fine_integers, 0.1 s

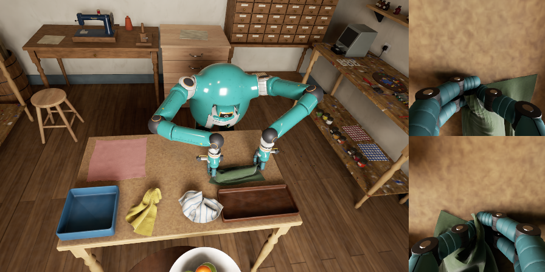R 523 -133 15, 0 0 -100, -100 0 0, 0, tips 0 -5 141, 12 7 144, -12 9 144. L 501 122 15, 0 -2 -100, 100 0 0, 0, tips 0 4 142, 12 -4 143, -12 -10 145. Base. Camera 1262 -337 1000, -71 14 -69, 13 99 7
52336,-13282,1505,-22175,22203,44,0,0,-475,14150,1152,716,14376,-1151,859,14439,50146,12196,1513,22139,22152,-201,0,0,441,14157,1152,-413,14298,-1151,-980,14509,0,0,0

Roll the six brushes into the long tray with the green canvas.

52356,-13263,1442,-22175,22206,47,0,0,259,13837,1152,89,14161,-1151,30,14131,50213,12203,1389,22141,22169,-204,0,0,-252,13819,1152,-64,14169,-1151,73,14124,-3,1,-1
